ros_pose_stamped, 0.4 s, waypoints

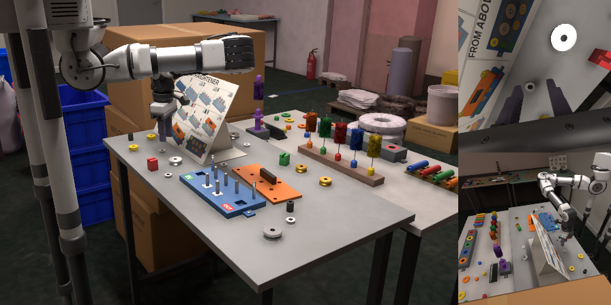R 518 191 69, 0 0 -100, -76 -65 0, 39. Base. Camera -27 -1035 550, 50 78 -38, 84 -55 0
pose: {position: {x: 0.5180, y: 0.1914, z: 0.0693}, orientation: {x: -0.910, y: 0.415, z: -0.001, w: 0.000}}
gripper: {position: 0.0388}
base: {forward: 0.0000, left: 0.0000, turn_left: 0.000}

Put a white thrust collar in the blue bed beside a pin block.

pose: {position: {x: 0.5154, y: 0.2196, z: 0.0362}, orientation: {x: -0.922, y: 0.387, z: 0.003, w: 0.001}}
base: {forward: 0.0006, left: 0.0006, turn_left: 0.000}
